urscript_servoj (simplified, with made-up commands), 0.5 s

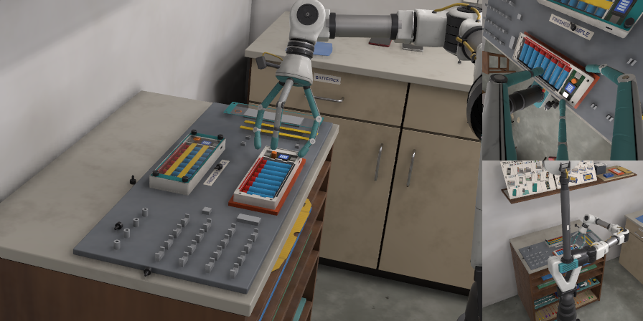R joints 93 80 -91 95 -63 79 -79, 491 -319 62, 0 48 -87, 1 -87 -48, 97, tips 0 -52 199, 53 30 199, -45 25 199. Torso joints 272. Base. Camera 110 1169 757, 27 -86 -43, -94 -33 7
servoj([1.6271, 1.3880, -1.5915, 1.6576, -1.0953, 1.3853, -1.3791])
rq_move(114)
set_thumb([0.000, -0.052, 0.199])
set_index([0.053, 0.030, 0.199])
set_middle([-0.045, 0.025, 0.199])
set_torso([0.272])
set_base([0.000, 0.000, 0.0000])

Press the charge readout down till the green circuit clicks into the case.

servoj([1.8259, 1.2879, -1.6722, 1.7793, -1.3943, 1.5317, -1.0956])
rq_move(120)
set_index([0.046, 0.026, 0.199])
set_middle([-0.046, 0.026, 0.200])
set_torso([0.270])
set_base([0.000, 0.000, -0.0001])
